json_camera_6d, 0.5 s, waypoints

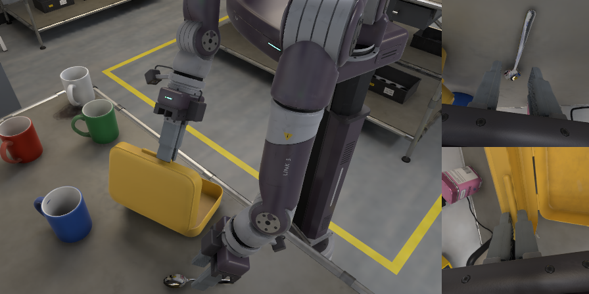R -103 12 718, -28 94 18, 39 -5 92, 9. L -38 237 701, -53 63 56, 4 69 -73, 36. Camera 694, -1 -73 -69
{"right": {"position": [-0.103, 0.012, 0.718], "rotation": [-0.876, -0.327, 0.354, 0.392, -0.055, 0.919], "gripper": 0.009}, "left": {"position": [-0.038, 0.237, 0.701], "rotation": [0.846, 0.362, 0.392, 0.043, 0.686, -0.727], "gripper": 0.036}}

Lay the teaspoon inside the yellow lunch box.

{"right": {"position": [-0.103, 0.012, 0.717], "rotation": [-0.876, -0.325, 0.356, 0.391, -0.050, 0.919], "gripper": 0.006}, "left": {"position": [-0.037, 0.254, 0.718], "rotation": [0.845, 0.361, 0.393, 0.046, 0.685, -0.728], "gripper": 0.036}}
